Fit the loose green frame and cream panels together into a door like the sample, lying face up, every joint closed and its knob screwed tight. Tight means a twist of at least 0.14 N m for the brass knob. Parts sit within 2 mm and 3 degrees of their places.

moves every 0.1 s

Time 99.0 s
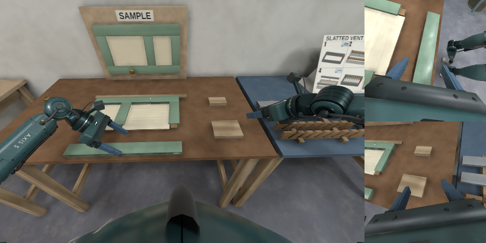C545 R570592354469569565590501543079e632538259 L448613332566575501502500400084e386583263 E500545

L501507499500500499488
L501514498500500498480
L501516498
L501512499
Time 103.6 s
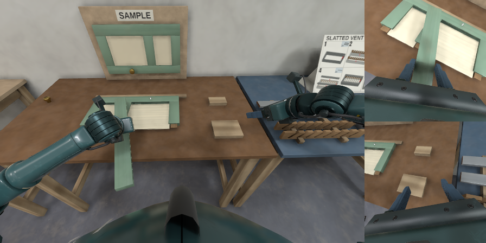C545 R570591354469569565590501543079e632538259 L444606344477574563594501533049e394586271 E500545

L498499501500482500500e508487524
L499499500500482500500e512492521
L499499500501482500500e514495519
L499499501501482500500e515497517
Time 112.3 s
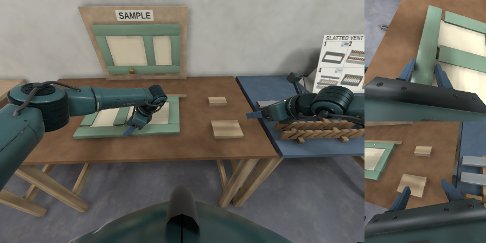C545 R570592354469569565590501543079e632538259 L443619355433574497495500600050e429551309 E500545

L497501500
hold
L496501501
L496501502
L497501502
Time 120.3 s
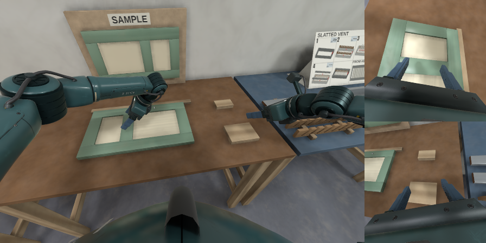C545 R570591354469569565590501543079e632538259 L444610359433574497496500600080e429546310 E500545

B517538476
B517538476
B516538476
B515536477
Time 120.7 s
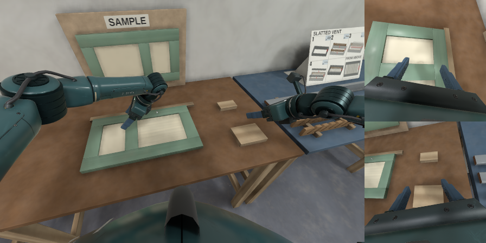C545 R570591354469569565590501543079e632538259 L444610359433574497496500600080e430546310 E500545

B515535478
B514533480
B513530482
B511527483
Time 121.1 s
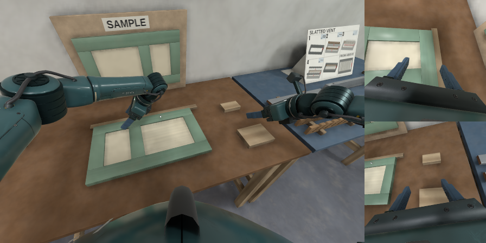C545 R570591354469569565590500543079e632538259 L444610359433574497496500600080e430546310 E500545

B510524484
B509521487
B508518489
B506514491
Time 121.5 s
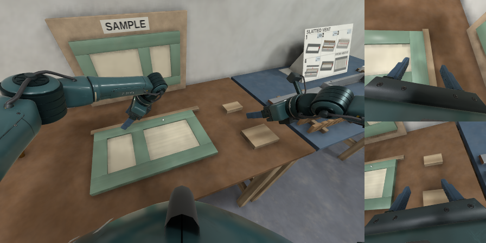C545 R570591354469569565590500543079e632538259 L444610359433574497496500600080e430546310 E500545

B504509494
B502505497
hold
hold
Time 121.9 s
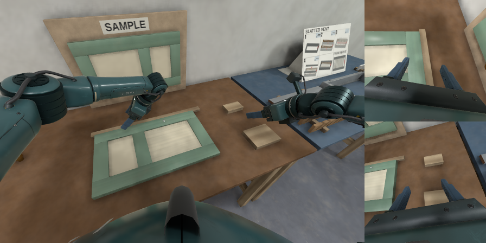C545 R570591354469569565590500543079e632538259 L444610359433574497496500600080e429546310 E500545

L487500496500507497500
L475501493500514494497
L468501490500517493500
L469501490499517493500
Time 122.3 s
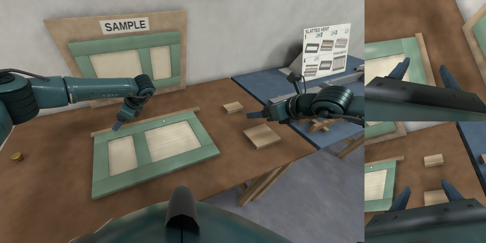C545 R570591354469569565590500543079e632538259 L436610356438578508512499599077e415543306 E500545

L470500490498517494500
L470500489498517494500
L471501489497518493500
L471501489497517493496
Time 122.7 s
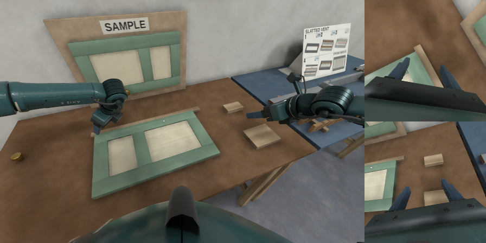C545 R570591354469569565590501543079e632538259 L423610352450584520538500593077e395540294 E500545

L471501489497517494500
L470501488497517494495
L470500488496517494500
L471500488496517494500
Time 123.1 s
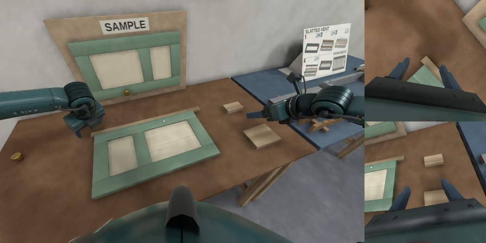C545 R570591354469569565590501543079e632538259 L410610347464590527560500580077e381539279 E500545

L471500488495517495500
L470501488495517495497
L470501487495517495500
L471500487495517496500
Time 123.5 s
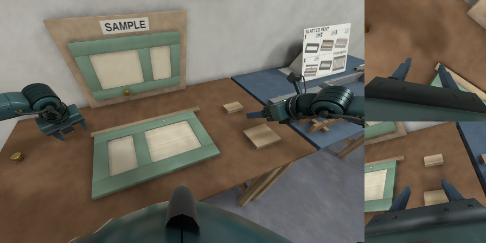C545 R570591354469569565590501543079e632538259 L398610342478594527578500563069e373539264 E500545

L471500487494518496500
L470500487494518496497
L470500486494517497500
L470500486493517497500
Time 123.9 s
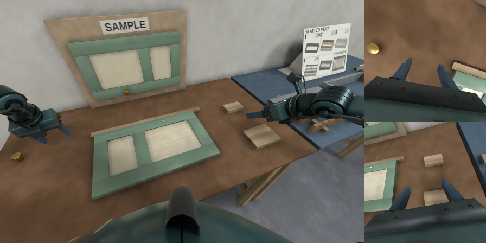C545 R570591354469569565590501543079e632538259 L385610336490597523591500541066e369540253 E500545

L470500486493518498500
L470500486493518498497
L470500485493517499500
L469500485493517499500
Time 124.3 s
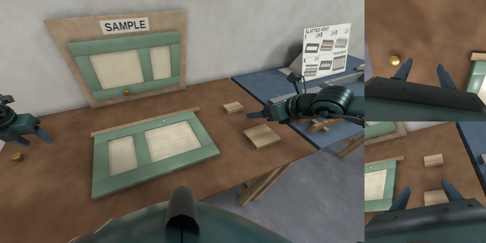C545 R570591354469569565590501543079e632538259 L372610330498599514599500516063e368541249 E500545

L470500485493518500500
L470500486493518500497
L470501486493517501500
L472502487494515501500
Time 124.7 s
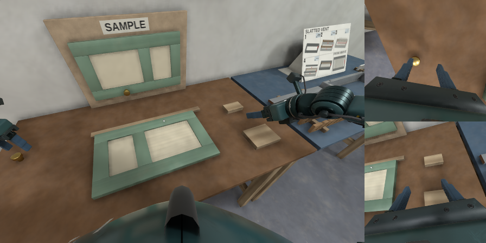C545 R570591354469569565590501543079e632538259 L359610324500600504600500491060e368541248 E500545

L483501492496510501500
hold
hold
hold
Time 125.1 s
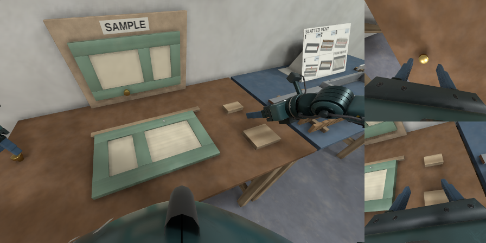C545 R570591354469569565590501543079e632538259 L355611322500600500598500482060e368541249 E500545

hold
L497509500500499499491e500498503
L495518500500499499486e500499506
L496520500e500502506
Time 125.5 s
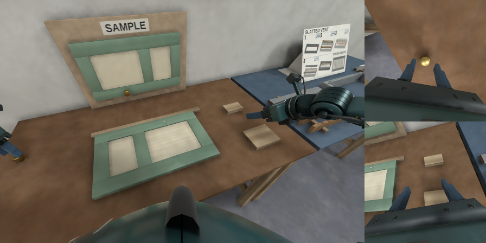C545 R570592354469569565590501543079e632538259 L353616322501600500599499483046e368541250 E500545

L498518500501500500497e500503505
L499516501
L499515500
L499510500
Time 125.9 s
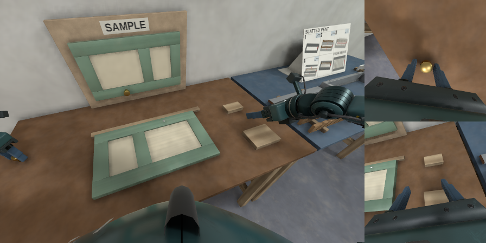C545 R570592354469569565590500543079e632538259 L353623322501600501598499483042e369542252 E500545

hold
hold
L500499500500500500475
hold
L500500500
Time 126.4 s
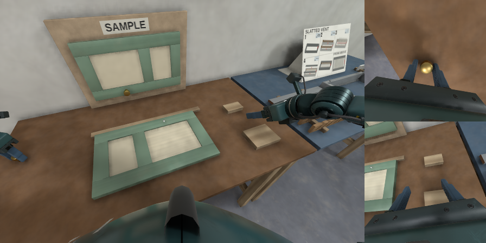C545 R570592354469569565590501543079e632538259 L353623322501600501598499483033e369542253 E500545

hold
hold
hold
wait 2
R482503489500492500495 L501485500
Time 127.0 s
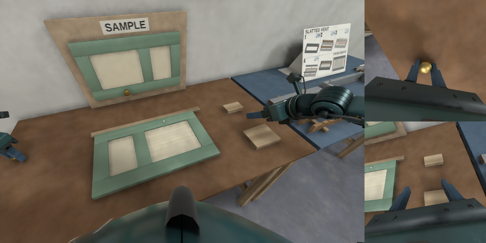C545 R570592354469569565590501543079e632538259 L353623322501600501598499483028e369542253 E500545

R465507477500485500489 L502471500
R457508471500481500500 L508467502500498499500
R458507472500481500493 L515473505499496499500
R457508472500481500500 L528483510499493500500
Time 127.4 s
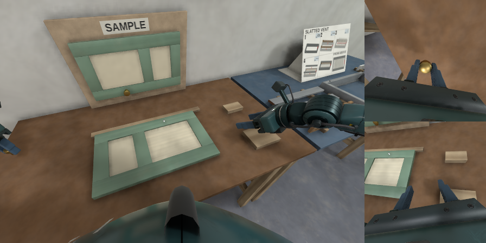C545 R554595343454569555577500564061e632539261 L356611323501600501599499486028e368540250 E500545

R458508471500481501494 L540492514500490500500
R459508471500481501500e493498515 L546496517500489500500e502499505
R459508471500481500494e496497509 L549497518500488500500e505495518
R459507472500481500500e489499522 L549499518499488500500e507493522
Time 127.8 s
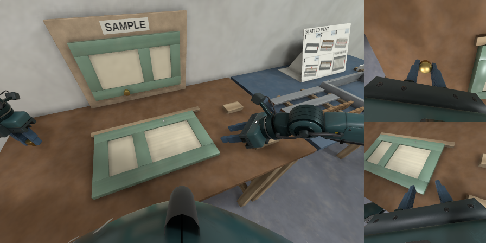C545 R536598330440569541556500583048e629539267 L375608329500600501600500502028e370539255 E500545

R459508472499482500494e487499525 L549498518500488499500
R459508471500482500500e485500526 L549499517500488499500
R459508470500481500493 L549498517500487500500
R460508470500481500500 L550498518500487500500
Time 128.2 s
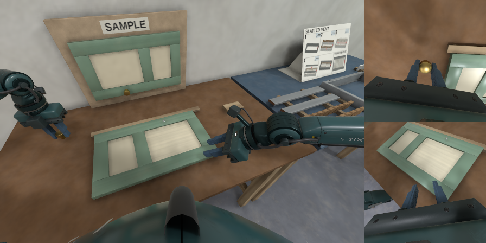C545 R519601318432570523531500595035e622539279 L396607337500600501598500520028e374537266 E500545

R460507471500481501494 L549499518500488500500
R460508471499481501500 L549499517500488500500
R462508472500482500496e470503530 L549498517500488500500e520494530
R466511474500484500500e470504527 L548498517500488499500
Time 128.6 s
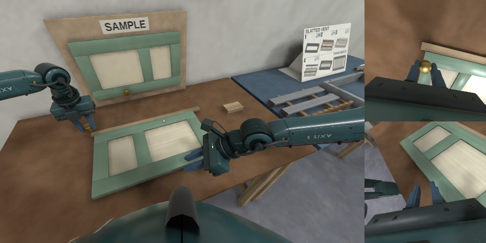C545 R502605305428569503504500600025e611541291 L417607344500600501593500537028e381535279 E500545

R472515478500487500500 L548498518500487499500
R483522486500492500500 L550498518500487500500
R493526494500496500500 L550498518501488500500
R499518498 L550498517501488500500
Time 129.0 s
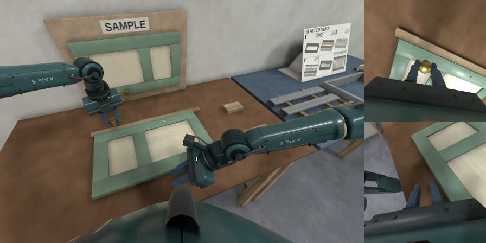C545 R494614299429570493490500600025e602547298 L438606351500600501584500554028e393535292 E500545

L549498517500488500500
L549498517500488500500
R500500501 L549498517500488500500
L549498517500488500500
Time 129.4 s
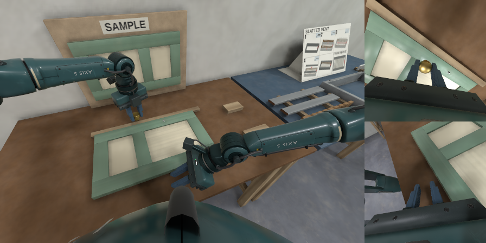C545 R494615299428569493490500599025e602548298 L459606359499600501573500568028e410535303 E500545

R500500500 L549498517501488500500
L549498517501488500500
L546498516500488500500
L529499510
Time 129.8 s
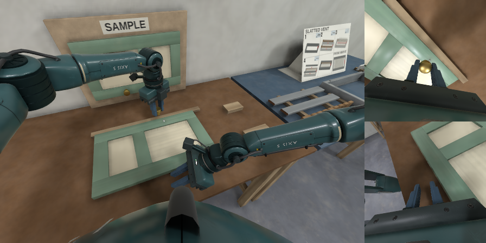C545 R494615299428570493490500599025e602548298 L480605366499600500560501580028e430537310 E500545

L510500504501498499500
hold
hold
hold
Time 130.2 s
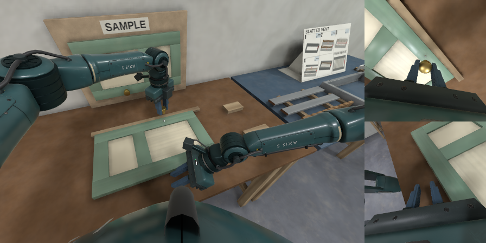C545 R494615299428570493490500599025e602548298 L482605367499600501558499581028e433537311 E500545

hold
hold
R503506504 L499511500499500500500
R505510509500499500500 L499522501
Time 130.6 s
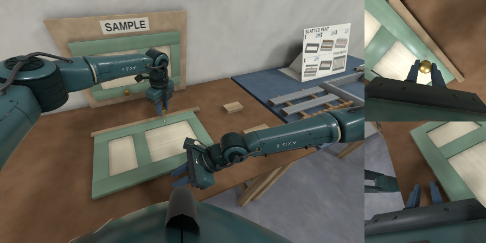C545 R494617300428570493490500599025e602548298 L482608367500600500558500581028e433538311 E500545

R505510510 L499525501499499500500
R502507509 L499520501
R500504507 L499515500
R498501507e495499503 L500511500
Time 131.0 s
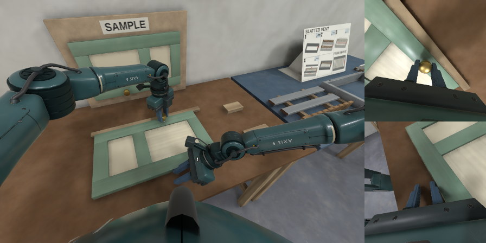C545 R495619304429569492489500599025e602550298 L482616367500600500558500582028e434543311 E500545

R497500507 L500506500
R497500508
hold
hold
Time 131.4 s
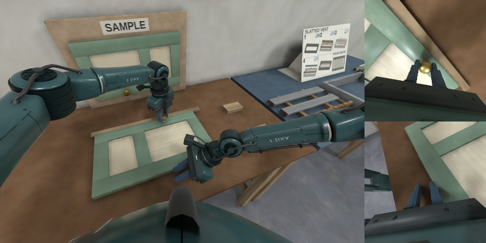C545 R494620305429570491488501599023e601550299 L482616367499600500558500582028e435544311 E500545

hold
L501497500499503500500
L501490500499506500500
L500486501500511500500
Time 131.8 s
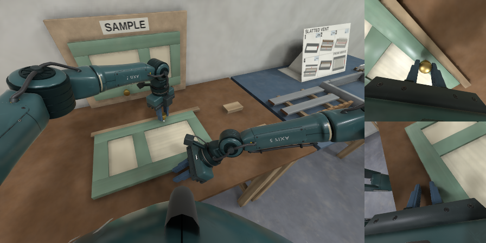C545 R494619305429570491488501599023e601550298 L482613367499600500562501578028e435543311 E500545

L499488500500516500500
L500490500500518500500
L500490500500519500500
L499490501500519500500
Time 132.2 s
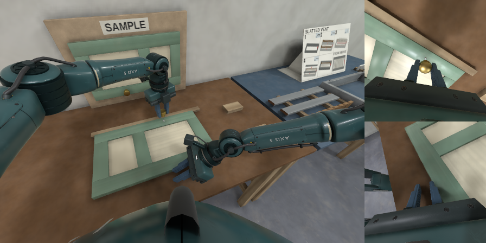C545 R494619305429570491488501599023e601550299 L482609367499600500581501559028e434540311 E500545

L499490501500519500500
L500490501500519500500
L500491501500517501500e502492500
L500495500500510501500
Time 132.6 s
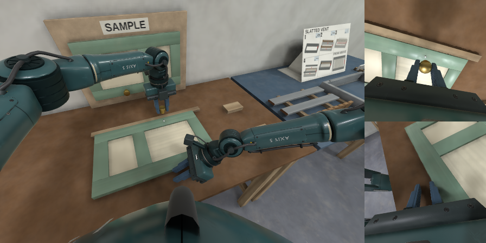C545 R494619305429570491488501599023e601550299 L482605367498600500593501536028e433538311 E500545

L500499500500504500500
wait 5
L499501501
hold
hold
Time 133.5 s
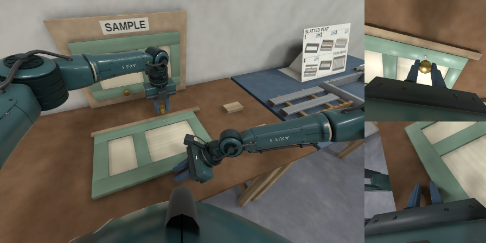C545 R494619305429570491488501599023e601550299 L482605367499600500594501534028e433537311 E500545

hold
L500512501
L500523501499500499500
L500526501
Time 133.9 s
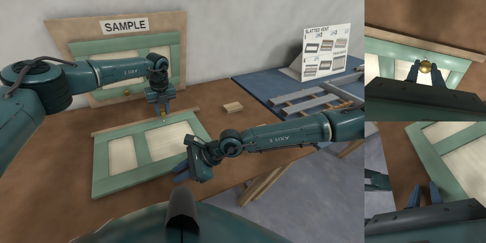C545 R494619305429570491488501599023e601550299 L482611367500600499594501534028e434540311 E500545

L499521501
L499517501
L499512501
L500507500500499500500
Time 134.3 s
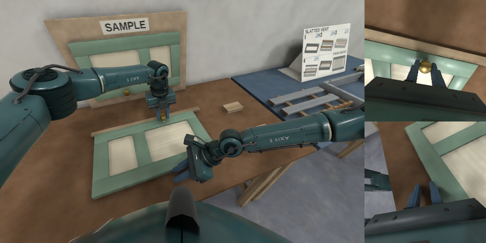C545 R495619305429570491488501599023e601550299 L482616368500600500594500534028e435544311 E500545

L500506500
hold
hold
L500503500
L501500499
